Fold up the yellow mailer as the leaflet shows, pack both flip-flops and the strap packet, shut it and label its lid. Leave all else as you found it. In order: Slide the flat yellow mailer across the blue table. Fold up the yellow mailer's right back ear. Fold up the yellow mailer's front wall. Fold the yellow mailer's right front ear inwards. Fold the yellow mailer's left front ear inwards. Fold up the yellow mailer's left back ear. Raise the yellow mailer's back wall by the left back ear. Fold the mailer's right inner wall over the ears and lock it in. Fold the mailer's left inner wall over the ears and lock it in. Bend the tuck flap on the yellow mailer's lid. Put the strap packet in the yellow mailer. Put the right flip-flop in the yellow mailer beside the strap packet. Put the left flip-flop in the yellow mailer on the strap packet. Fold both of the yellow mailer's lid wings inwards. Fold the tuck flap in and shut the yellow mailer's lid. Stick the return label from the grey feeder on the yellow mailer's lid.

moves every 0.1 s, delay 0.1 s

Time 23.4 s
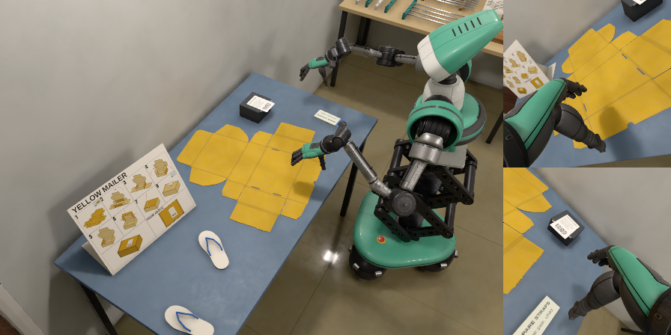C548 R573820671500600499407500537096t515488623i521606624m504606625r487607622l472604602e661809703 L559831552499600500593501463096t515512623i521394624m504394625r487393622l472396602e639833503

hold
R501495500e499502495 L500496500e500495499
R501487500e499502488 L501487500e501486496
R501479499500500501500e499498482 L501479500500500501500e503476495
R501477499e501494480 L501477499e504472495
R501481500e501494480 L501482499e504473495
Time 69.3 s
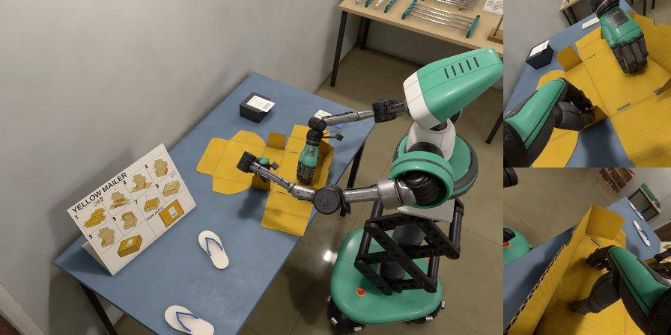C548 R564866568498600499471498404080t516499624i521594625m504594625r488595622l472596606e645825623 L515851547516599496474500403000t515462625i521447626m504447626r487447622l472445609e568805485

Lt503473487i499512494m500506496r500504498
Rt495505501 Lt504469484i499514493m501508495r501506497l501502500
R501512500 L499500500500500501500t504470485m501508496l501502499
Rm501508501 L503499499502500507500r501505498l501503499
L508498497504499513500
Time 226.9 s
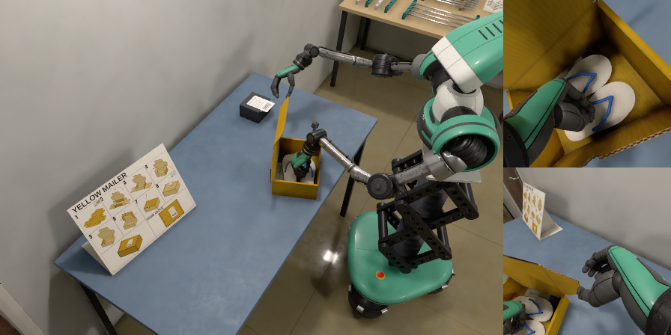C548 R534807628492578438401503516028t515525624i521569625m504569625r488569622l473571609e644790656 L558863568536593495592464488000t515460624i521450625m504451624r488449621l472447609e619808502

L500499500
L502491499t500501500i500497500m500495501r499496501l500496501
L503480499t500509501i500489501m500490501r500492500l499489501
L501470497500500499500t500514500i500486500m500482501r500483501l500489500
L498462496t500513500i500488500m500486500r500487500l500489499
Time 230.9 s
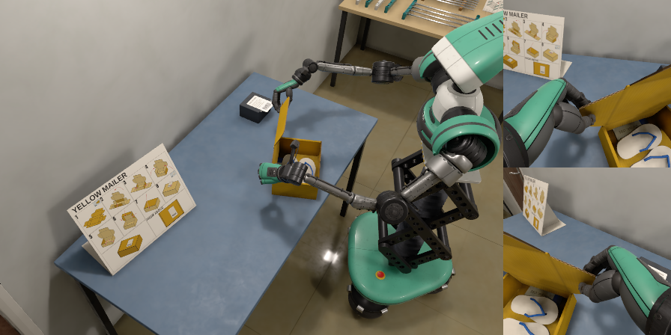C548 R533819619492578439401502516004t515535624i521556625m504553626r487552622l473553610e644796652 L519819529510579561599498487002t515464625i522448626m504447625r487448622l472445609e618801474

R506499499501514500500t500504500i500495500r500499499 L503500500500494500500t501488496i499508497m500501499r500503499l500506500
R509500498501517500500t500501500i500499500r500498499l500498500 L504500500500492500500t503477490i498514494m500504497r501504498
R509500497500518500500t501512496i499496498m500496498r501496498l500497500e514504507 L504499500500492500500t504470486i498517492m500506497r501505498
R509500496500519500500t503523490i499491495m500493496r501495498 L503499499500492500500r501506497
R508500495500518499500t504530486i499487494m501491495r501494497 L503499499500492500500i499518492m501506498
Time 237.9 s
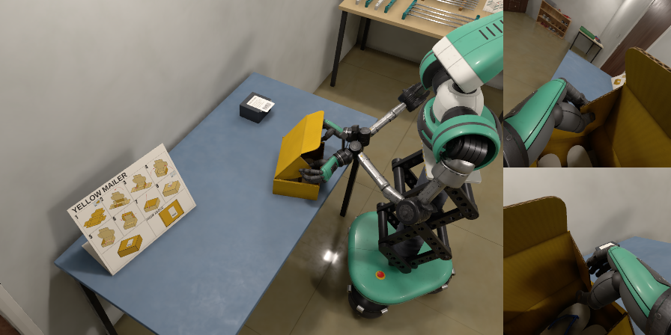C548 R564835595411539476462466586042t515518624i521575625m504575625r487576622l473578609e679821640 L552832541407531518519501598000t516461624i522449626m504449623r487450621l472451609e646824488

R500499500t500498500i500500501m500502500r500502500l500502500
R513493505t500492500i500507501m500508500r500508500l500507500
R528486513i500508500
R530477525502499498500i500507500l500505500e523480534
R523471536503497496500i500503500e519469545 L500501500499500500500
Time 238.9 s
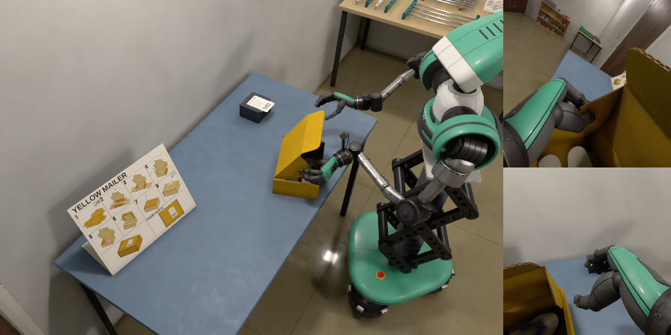C548 R576815617426561471442465573058t514510624i521583625m504583625r487584622l473586609e687792671 L552832541407531518519502598000t516461624i521449626m504449623r487450621l472451609e646824488

R483469508509491485500
R486465499509491485500
R490462492509490486500
R490464487509490486500
R486467485509490485500
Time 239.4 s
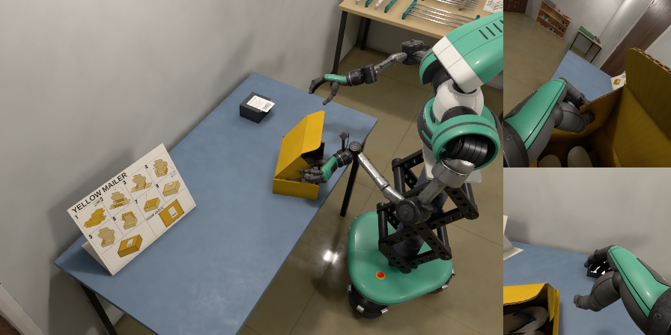C548 R570797616449582473422471556058t514510624i521583625m504583625r487584622l473586609e674785674 L552832541407531518519502598000t516461624i521449626m504449623r487450621l472451609e646824488

R479474483509490485500
R474481480509489486500
R470487474509489486500
R467489467509490486500e438489465
R466492459509491486500
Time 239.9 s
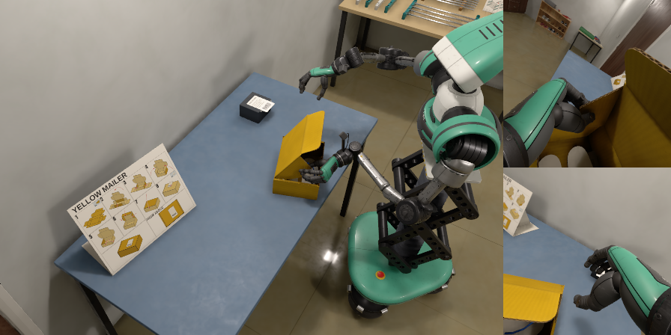C548 R557788604478596480408487536058t515510624i521583625m504583625r487584622l473586609e643784660 L552832541407531517519502598000t516461624i521449626m504449623r487450621l472451609e646824488

R468494453509491487500
R475497449508491489500 Lt500473487r501502500
R482501446507492490500
R489510446506494492500
R493517448505495493500e480491458
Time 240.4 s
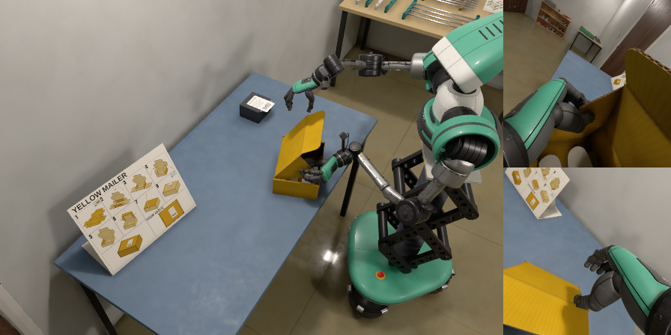C548 R547788577502600493402503521058t515510624i521583625m504583625r487584622l473586609e621776634 L552832541407531518519502598000t515461624i521449626m504449623r488449622l472451609e646824488

R496521453504496495500e486488468
R499521459503497497500e490490474
R501516474501498498500
R501507489
hold
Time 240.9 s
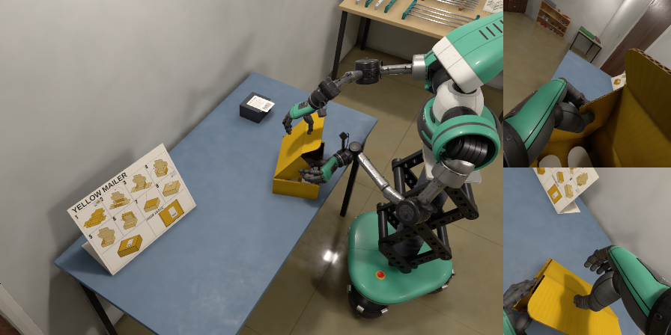C548 R546797560509600498402509516058t515510624i521583625m504583625r487584622l473586609e616772621 L552832541407531518519502598000t515461624i521449626m504449623r488449622l472451609e646824488

hold
hold
hold
R512505500502502508500
R525510499503504516500
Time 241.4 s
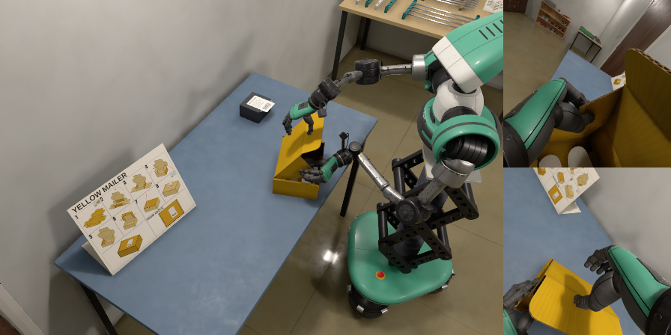C548 R549798560501600500402501518058t515510624i521583625m504583625r487584622l473586609e617774623 L551832541407531518519502598000t515461624i521449626m504449623r488449622l472451609e646824488

R527515497503503520500 Lm500505498r500504498
R521518497504501519500
R513524497504500516500
R507528498503500512500t501498500e508513508
R498530500501500504500e505510504
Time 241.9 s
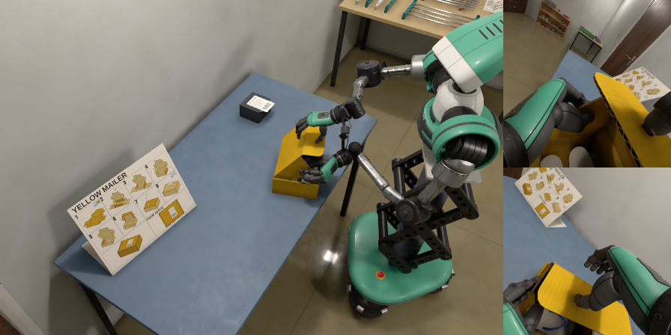C548 R556808559472596505406472519055t514513624i521583625m504583625r487584622l473586609e622783631 L551833541407532518519502598000t514461624i521449626m504448624r487449622l472451609e646824488

R491530502499500496500t502497500e503508499
R486527503498500489500t502496500e500505495
R484523504497500484500e497501491
R483520504496500481500t501498501
R484516504496500482500
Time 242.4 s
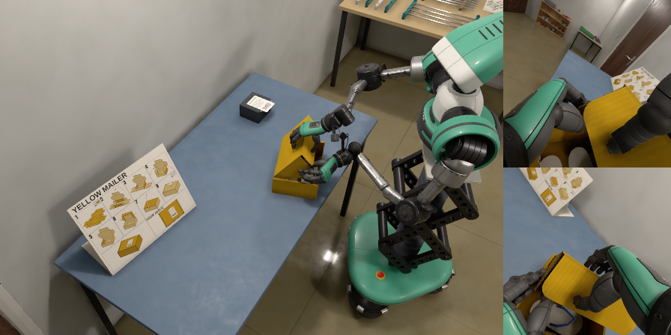C548 R551819560493600501402493520061t515507624i521583625m504583625r487584622l473586609e622784628 L551832541407531518519502598000t514461624i521449626m504448624r487449622l472451609e645824488

R490510503497500489500t501502501
R496505502499500496500t501505500
R499502501t501507500
Rt500508500 Lt502474488i498519491m501506497
Rt500509500 Lt501480492i498515494m501505498r501504499
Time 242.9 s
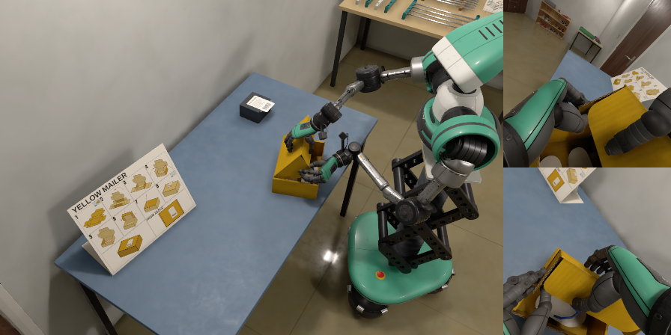C548 R549822560504600498402504519062t515506624i521583625m504583625r487584622l473586609e621784626 L551832541407531517519502598000t514461624i521449626m504448624r487449622l472451609e645824488

Rt500509500 Lt500493498i500505498m500502499r500501500
Rt500509500 Lt500501500i501500500m499499500r500499500l500499500
Rt501510500 Li503498501r500498500l500498500
Lt500501499i501497500m500497500r500497500l500497500
Lt500501499i501494501m500497500r500497500l500497500
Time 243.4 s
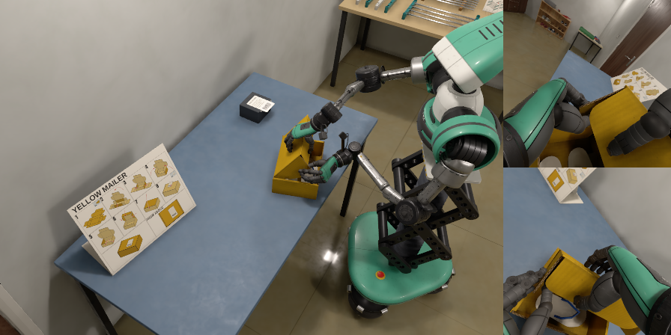C548 R549822560503600498402504520058t515510624i521583625m504583625r487584622l473586609e621784626 L551832541407531518519502598002t514464624i521447626m503447624r487447622l472449609e645824488

Rt501507500 Lt500505500i500493499m500494500r500493499l500493500
Lt500509501i500484498m500490501r500487500l500485500
Lt501507501i500491497m501491501r500490500l500489500
Rt501505500 Lt501503500i500493499l500493500
Rt501504500 Li500499501l500496500
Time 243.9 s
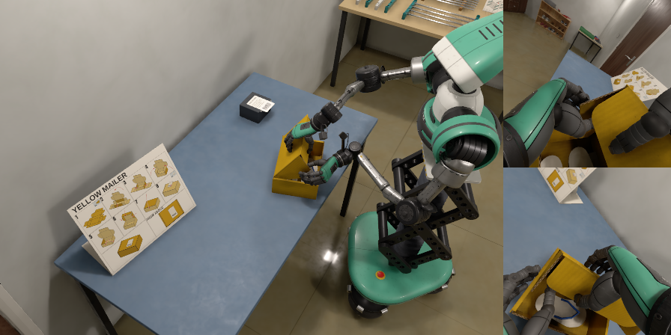C548 R549822560503600498402503519056t515512624i521584625m504584625r487584622l473586609e621784626 L551832541407531518519502598021t515472624i521435624m504435625r487434622l472435609e646824488

Lr501500500
L502499500
Rt501503501 L513494497
L527489494
Rt501503500 L539489490499500500500e529506486
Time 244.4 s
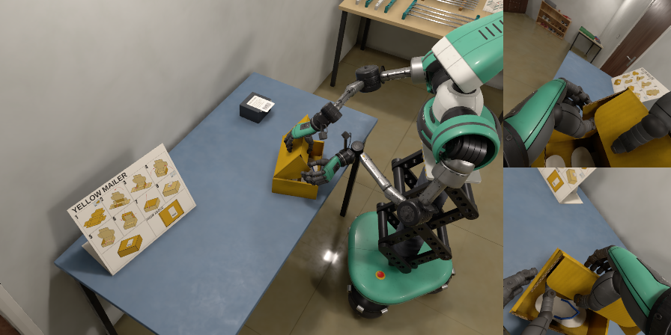C548 R549822560503600498402503519057t515511625i521584625m504584625r487584622l473586609e621784626 L557830540407531518519502598022t515471624i521434625m504435625r488434622l472433609e649825485

Rt501503500 L543492486496501499500e533504482
L535498480490502498500
Rt501502500 L523503475485504498500
L513506475482505497500
L507504477482505497500
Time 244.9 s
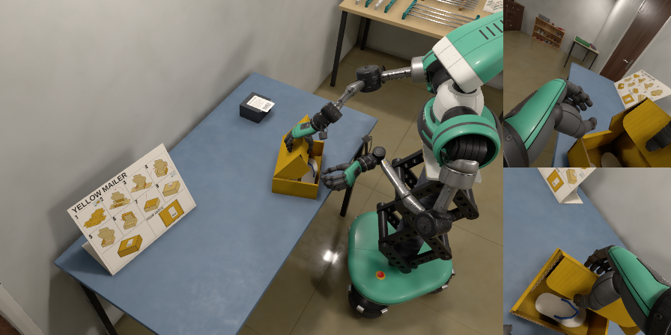C548 R549822560503600498402504520058t515511625i521584625m504584625r487584622l473586609e621784626 L574830528410540516526523594022t515471624i521435625m504435625r488434622l472433609e660824471

Rt500502499 L503503479482504497500
L501502481482504497500
L499500484482504497500e495488479
R500502500500501501500i501499500 L497499486482505497500e493488480
R505507499502501506500 L495499487482505497500e494488482
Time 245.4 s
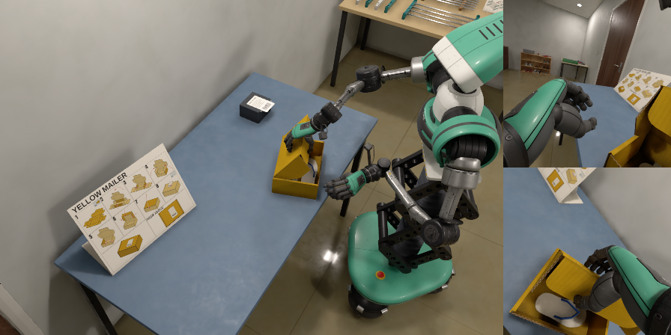C548 R549822560502600498402502520059t515510624i521583625m504584625r487584622l473586609e621784626 L574831519413549508536550578022t515471624i521435625m504435625r488434622l472433609e659817459

R512512498503500512500 L495500487482505497500e495488484
R515516497504500516500 L496499488482504497500e495487485
R515518497504500516500 L496499489482504497500
R514519497504500516500i499499499 L495499490482505497500
R513520497504500516500t501503501 L495500490482505497500
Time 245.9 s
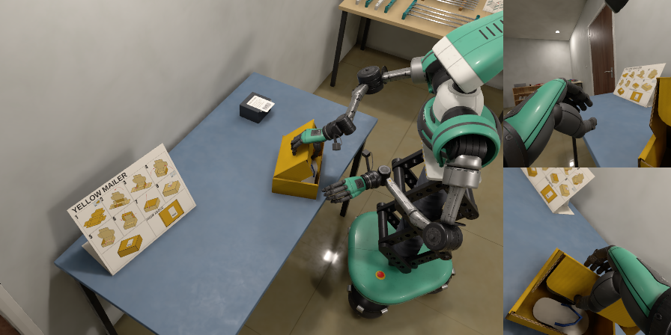C548 R555829559477597505405476520059t515510624i522584625m504584625r487584622l473586609e626790630 L572830513416555499544569557022t515471624i521435625m504435625r488434622l472433609e657811451

R511521498504500517500i499498500m501498500 L494500491482505497500
R510521498504500517500 L494500492483505497500
R508521498503500516500e506511498 L494500493483504497500
R506520499503500514500m500499500 L493499493482504497500
R503513499502500509500 L493500493482505497500
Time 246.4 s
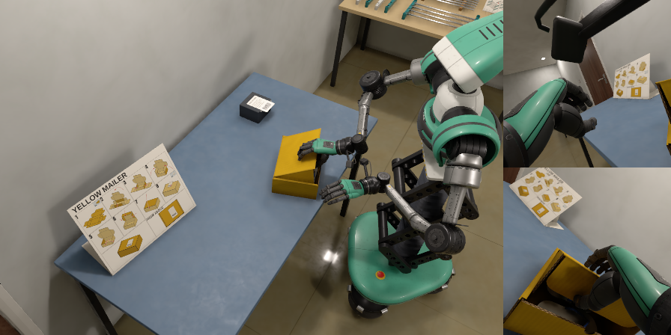C548 R559838558450586510416449517058t515510625i521583625m505583625r487584622l473586609e630797630 L569830508419557487552580528022t515471624i521435625m504435625r488434622l472433609e655805445

R501506500t500504500 L493500495484505497500
L495500497490503498500
hold
Rm500498500 L500500500499500500500
hold
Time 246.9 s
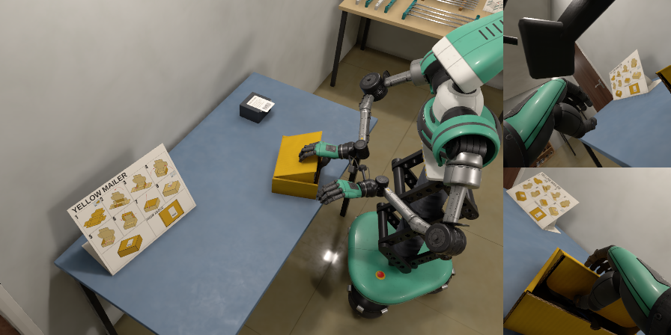C548 R559839558447584511418446517059t515510625i521584625m504584625r487584622l473586609e630797630 L568830506420557481556582513022t515471624i521435625m504435625r488434622l472433609e654802443

Ri500497500 L500500500
R499500501500500499500t500501500i501501501m499501501r500504500l500503500
R499498502499501494500t500493500i501508501m499508500r500509500l500505499
R499496503497501488500t500490500i500511500m500512500r500510500l500506499
R500495502496501484500t500491499i500510499m500511499
R501495501496500482500t500494499i500504499m500504499l500503499
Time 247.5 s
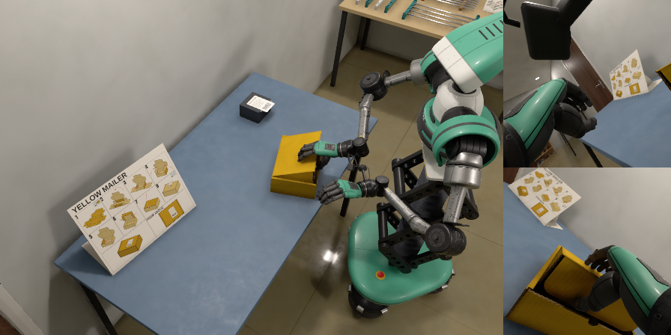C548 R560839559457590509412457519077t516501625i521593626m504594626r487593622l472593608e630796631 L568831506420557482556582513022t515471624i521435625m504435625r488434622l472433609e654802443

R502496499496500481500i499500500m500499500l500503499e495492501
R503497499496500482500t500500501i500498500
R505500498496499483500
R506503499496499485500t500502500i500496500m501496500
R506506499498500490500
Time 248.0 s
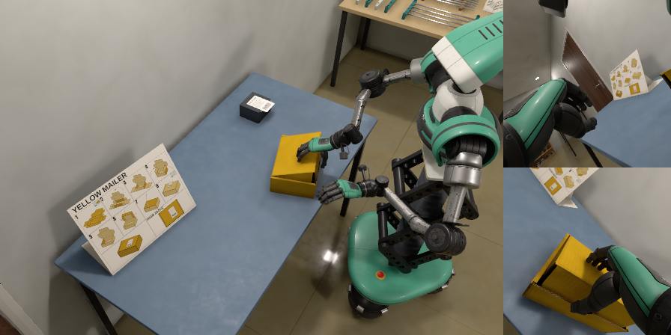C548 R562838558488599502403488521083t515498625i521596625m503597625r487595622l472596607e628794630 L567831506420557482556582513022t515471624i521435625m504435625r488434622l472433609e654802443

R505510499499501495500i500498501m501495501
R504511499499500497500m500495501
R503512500
R502511500500500499500i500501500m500495500
R501511500m500495500
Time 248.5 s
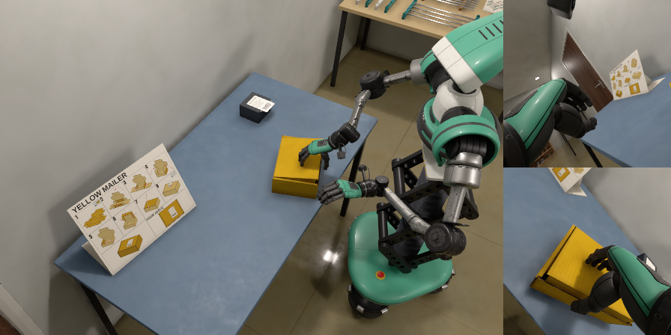C548 R565842558496600500402496521080t515499624i521593626m504596626r487595622l472596607e629796630 L567831506420557482556582513022t515471624i521435625m504435625r488434622l472433609e654802443

R501508500
R501507500m500496500
hold
hold
hold
